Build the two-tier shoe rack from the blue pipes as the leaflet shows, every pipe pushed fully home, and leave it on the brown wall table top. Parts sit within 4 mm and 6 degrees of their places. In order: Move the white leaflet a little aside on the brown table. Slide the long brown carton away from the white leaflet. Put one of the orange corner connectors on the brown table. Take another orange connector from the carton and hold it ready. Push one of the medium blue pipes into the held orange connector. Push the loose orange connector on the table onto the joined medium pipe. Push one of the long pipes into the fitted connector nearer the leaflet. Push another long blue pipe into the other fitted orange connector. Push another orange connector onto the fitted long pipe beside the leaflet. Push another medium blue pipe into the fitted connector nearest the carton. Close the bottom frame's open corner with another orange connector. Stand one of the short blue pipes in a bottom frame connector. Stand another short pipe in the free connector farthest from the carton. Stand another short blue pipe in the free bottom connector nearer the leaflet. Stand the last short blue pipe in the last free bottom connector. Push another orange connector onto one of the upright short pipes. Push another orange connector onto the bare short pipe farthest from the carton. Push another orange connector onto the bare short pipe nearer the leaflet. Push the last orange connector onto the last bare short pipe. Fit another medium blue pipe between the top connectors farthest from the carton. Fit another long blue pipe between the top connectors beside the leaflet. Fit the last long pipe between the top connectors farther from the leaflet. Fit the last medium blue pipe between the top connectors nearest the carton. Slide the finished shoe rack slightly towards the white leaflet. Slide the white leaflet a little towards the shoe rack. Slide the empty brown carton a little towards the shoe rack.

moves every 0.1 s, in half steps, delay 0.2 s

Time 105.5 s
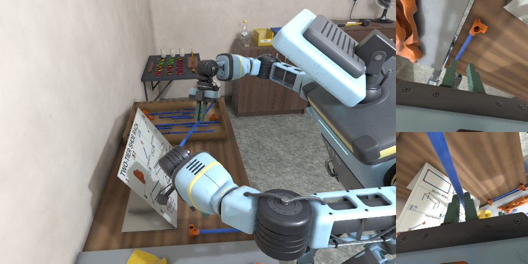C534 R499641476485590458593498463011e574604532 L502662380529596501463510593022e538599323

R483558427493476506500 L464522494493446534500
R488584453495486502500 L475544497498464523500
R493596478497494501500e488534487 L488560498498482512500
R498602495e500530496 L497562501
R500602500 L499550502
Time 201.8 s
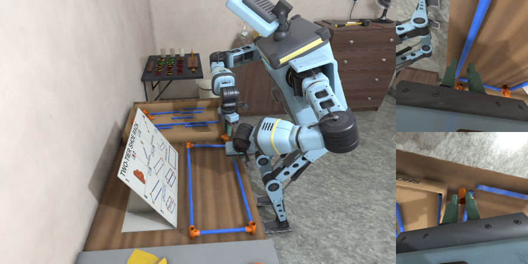C534 R535679511500600500547500412015e528614587 L540685468498588547400500495022e601607404

L498526499
L499522502500502500500
L500516500
hold
hold
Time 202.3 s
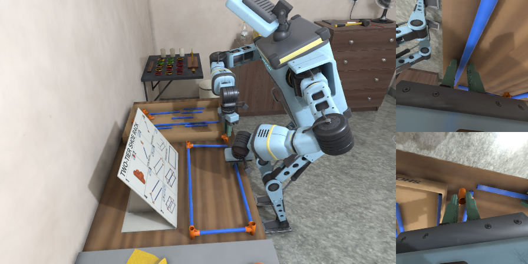C534 R535679511500600500547500412015e528614587 L539692468498588547400500496022e598609404

L500498500500500500478
hold
L500500500
hold
hold
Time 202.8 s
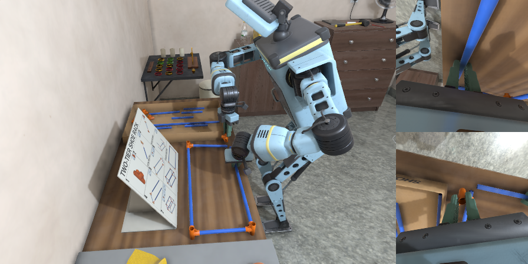C534 R535679511500600500547500412015e528614587 L539692468498588547400500496011e598609404

hold
L506496500502502501500
L511490500504504501500
L513488499504504500500
L513488499504504500500
L511488498504504500500
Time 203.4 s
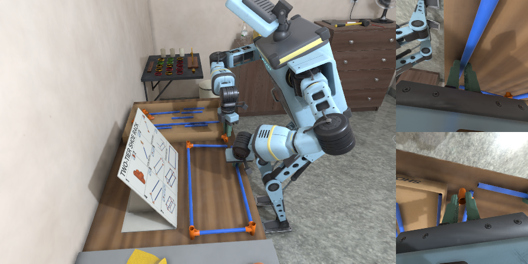C534 R535679511500600500547500412015e528614587 L541690468498587548400500498011e600608404

L511488498504504500500
hold
L502498501
hold
hold
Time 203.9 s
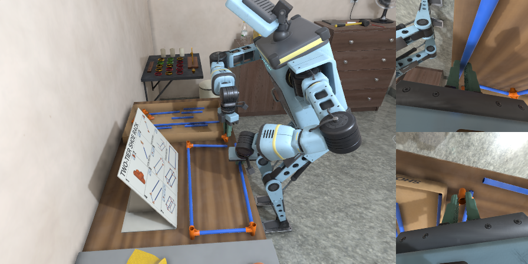C534 R535679511500600500547500412015e528614587 L543688467500586551400500501011e603607404

hold
R518504498500502500500
R536510497
R542512497500502500500
R542512497
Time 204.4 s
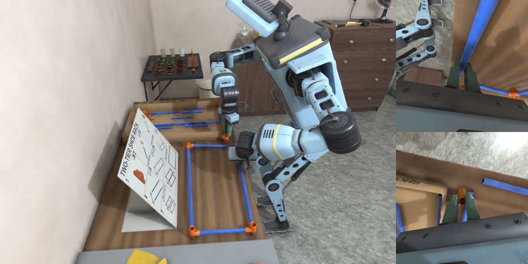C534 R537680510500600500546500411015e528614586 L543688468500586551400500501011e603607404

R542512497501502498500
R537512497
R522506498
hold
R500500500
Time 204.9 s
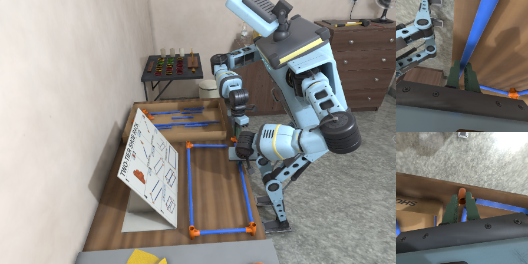C534 R548683510501600500545500411015e530617584 L543688467500586551400500501011e603607404

hold
R498500499
R496500494502502501500
R496498488504504501500
R496498488 L501502498
R497500492
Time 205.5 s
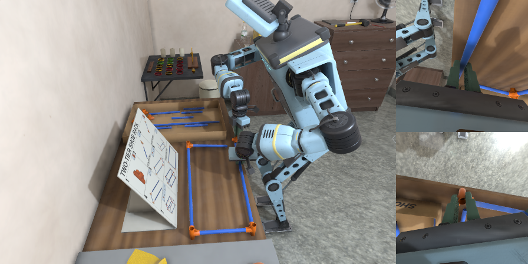C534 R548683509501600501544501410015e530617582 L543688468500586551400500501011e603607404

R496500494
R498500493
R498500495
R496500500
hold
